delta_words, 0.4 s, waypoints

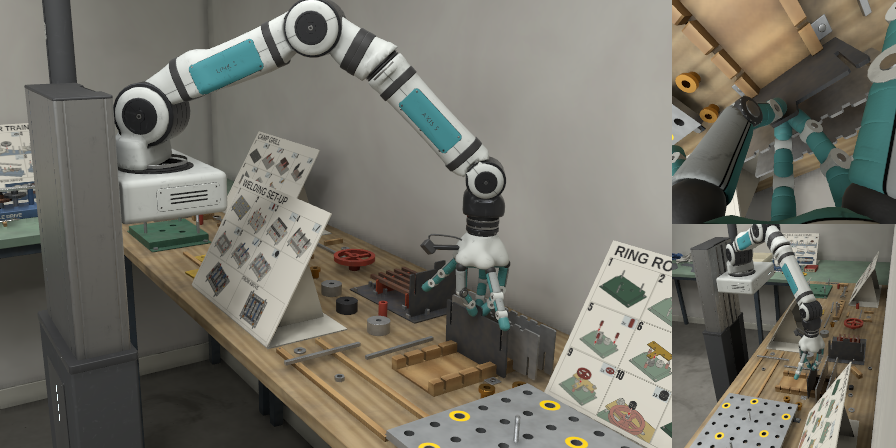R 272 536 1329, 0 100 0, 86 0 52, 4, tips 0 -9 147, 111 -36 131, 7 8 148, -7 8 148, -111 -36 131. Base. Camera 654, 0 27 96, 100 -1 0

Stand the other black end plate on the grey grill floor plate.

R right 0 open 21t500533471i495501504m481473472r520473473l506502505 B500500500
